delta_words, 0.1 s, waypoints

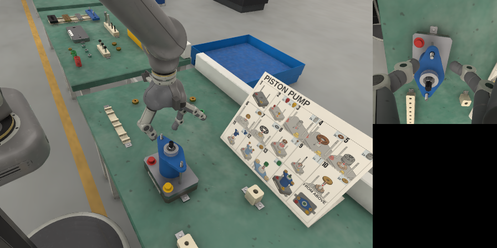R -35 491 518, 1 100 2, 81 -2 59, 54, tips 0 -40 176, 30 122 160, 0 38 178, -30 125 157. Base. Camera 665, 4 67 74, 100 -6 0

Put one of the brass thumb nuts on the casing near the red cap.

R left 19 up 3 away 51 ccw 6 open 1t500501500i500504496m500500500r500500500 B499500500
